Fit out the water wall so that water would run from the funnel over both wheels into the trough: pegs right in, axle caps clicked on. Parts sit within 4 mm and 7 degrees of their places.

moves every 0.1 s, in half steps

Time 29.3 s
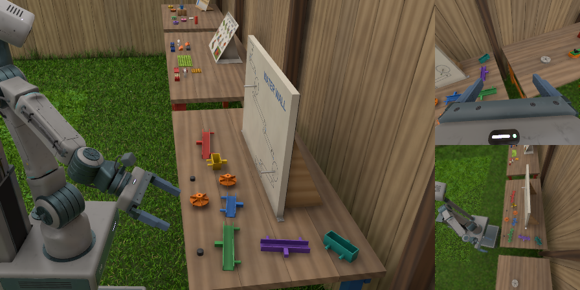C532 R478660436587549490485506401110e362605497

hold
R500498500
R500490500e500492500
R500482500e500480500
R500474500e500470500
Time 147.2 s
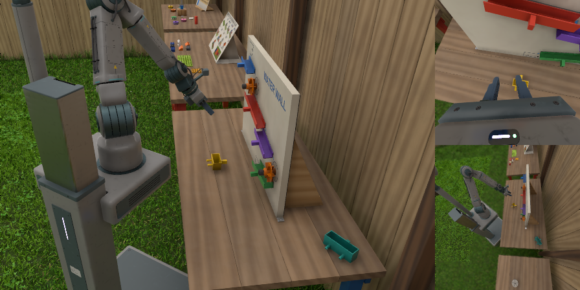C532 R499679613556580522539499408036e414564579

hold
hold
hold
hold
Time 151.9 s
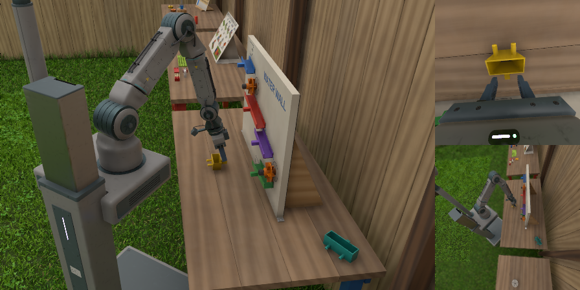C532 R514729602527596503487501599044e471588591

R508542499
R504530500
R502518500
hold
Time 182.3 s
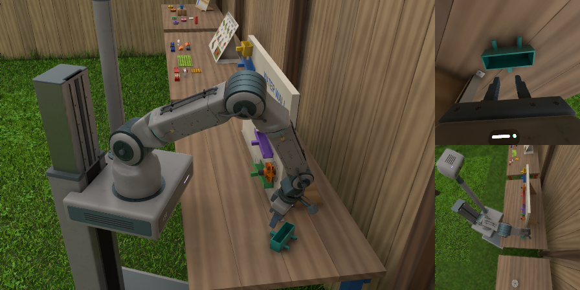C532 R555727499479597516440500420034e521597471

R502478498
hold
R500498500
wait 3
R494502499498498502500
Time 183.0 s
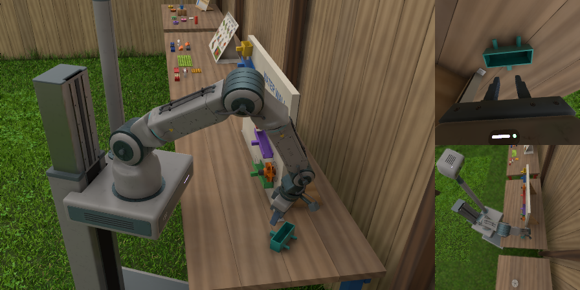C532 R555725499479597516440500420034e520596471

R484504496494498503500
R475508493489498507500e502500504
R467510490485498508500e502504498
R461512486481498508500e504506500
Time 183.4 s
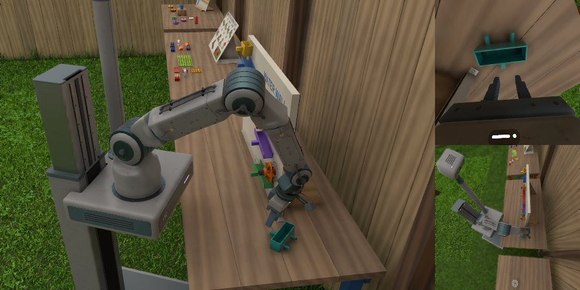C532 R551726498476596510442494419034e520596472

R458512481477496507500e504504504
R454512477473496507500e506506505
R459512471469494505500e506506503
R465510470468494498500e508508505
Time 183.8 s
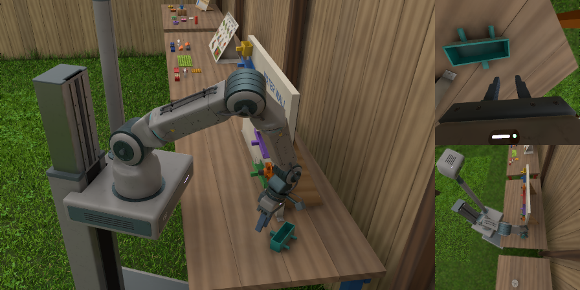C532 R542729494471595492444476420034e521597473

R473508471467494492500e507508507
R481506472465492486500e507508507
R493504475468490480500e507510507
R506502483473490475500e507508507
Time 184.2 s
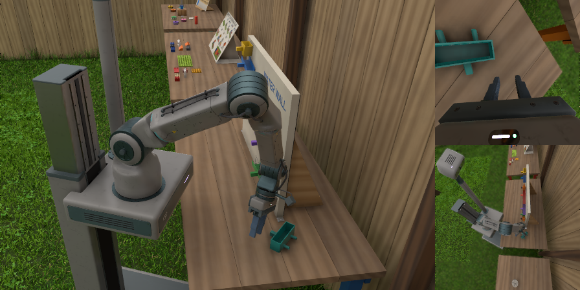C532 R537730487481592465447460425034e522599474

R517500492478492467500e507510507
R526498505482492462500e507510507
R531496514488490460500e507508507
R534492524497490459500e506506505
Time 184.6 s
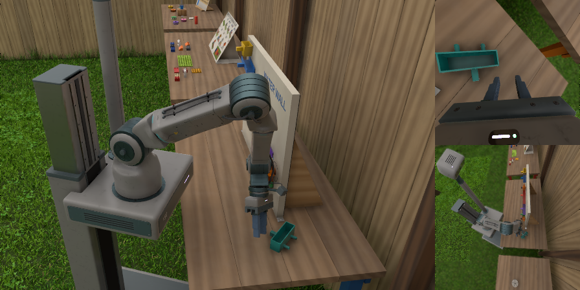C532 R542730488507588453442465427034e524601475

R533492532502492460500e506506505
R530492538508492463500e504506504
R526490541510492467500e504506502
R522490539511494471500e504504502
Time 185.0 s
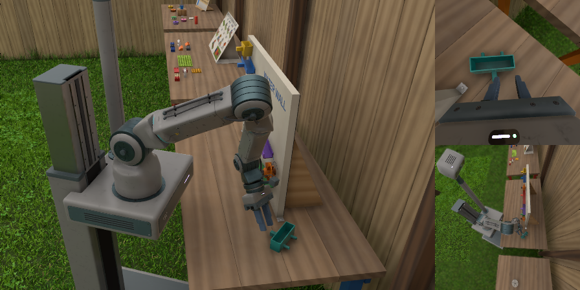C532 R548728495533584458439485422034e525602476

R518492536513494477500
R513492528510496483500
R506494519507498489500
hold
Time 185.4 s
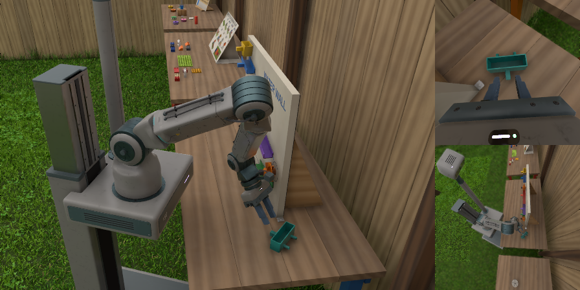C532 R551727502546582465440499420034e525602476

R502500502
hold
hold
hold
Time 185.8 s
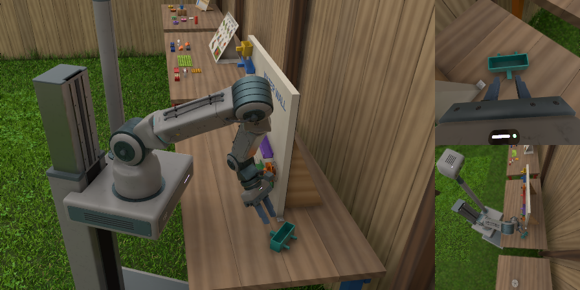C532 R551727502546582466441500420034e525603476

R500498500500500500510
hold
R498500500
hold
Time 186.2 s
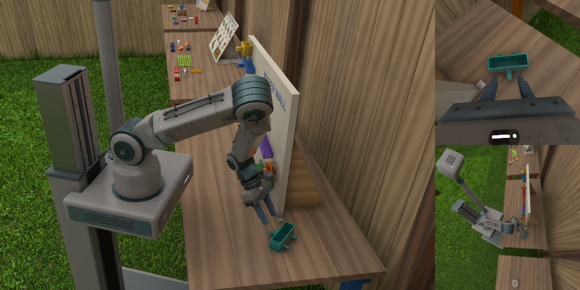C532 R551726502546582466441500420044e525602476

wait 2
R502502498
R505508494
R510522487500498500500
R512536483
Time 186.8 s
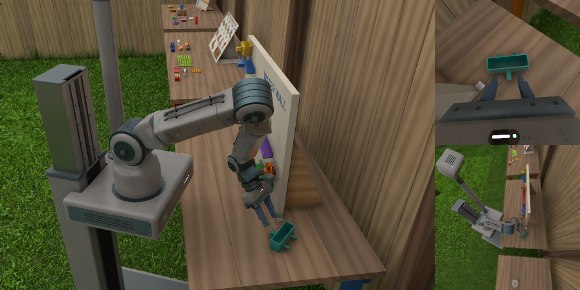C532 R552729501546582466441500419044e526604476

R514546483500498500500
R515546488
R511540491
R509530495
